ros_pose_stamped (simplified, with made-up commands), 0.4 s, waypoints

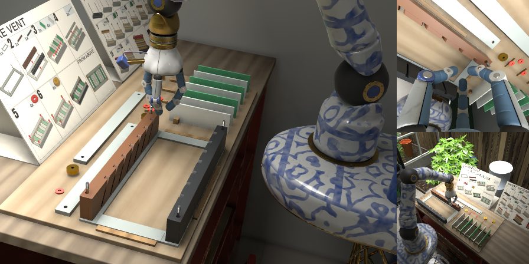R 481 56 123, -3 0 -100, 8 -100 -1, 22, tips 0 -19 146, 16 9 145, -16 9 146. Camera 147 1092 707, 19 -84 -51, -96 -28 9
pose: {position: {x: 0.4814, y: 0.0555, z: 0.1232}, orientation: {x: -0.999, y: -0.042, z: 0.015, w: 0.002}}
gripper: {position: 0.0216}
thumb: {thumb_x: 0.0000, thumb_y: -0.0193, thumb_z: 0.1457}
index: {index_x: 0.0163, index_y: 0.0094, index_z: 0.1454}
middle: {middle_x: -0.0158, middle_y: 0.0091, middle_z: 0.1457}

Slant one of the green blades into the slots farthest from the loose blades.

pose: {position: {x: 0.4460, y: -0.0648, z: 0.1306}, orientation: {x: -0.951, y: -0.309, z: 0.009, w: 0.003}}
gripper: {position: 0.0140}
thumb: {thumb_x: 0.0000, thumb_y: -0.0148, thumb_z: 0.1445}
index: {index_x: 0.0115, index_y: 0.0063, index_z: 0.1437}
middle: {middle_x: -0.0104, middle_y: 0.0056, middle_z: 0.1440}
